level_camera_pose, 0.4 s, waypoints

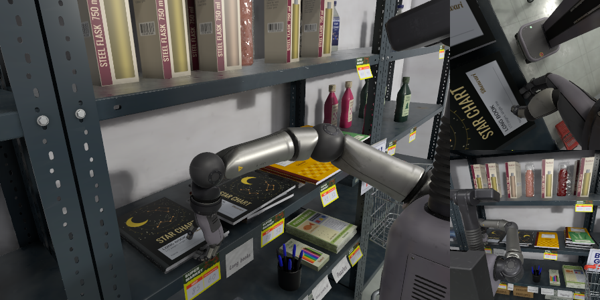R -86 427 608, -60 72 35, 62 70 -36, 27, tips 13 19 104, 18 59 105, 3 59 105, -10 60 102. Base. Camera 459, -2 32 95, 100 5 0
R478607402440572535562570464027t500500500i500500500m500500500r500500500 B500500500

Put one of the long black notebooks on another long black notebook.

R479605401439570537560571463028i500499500r500501500
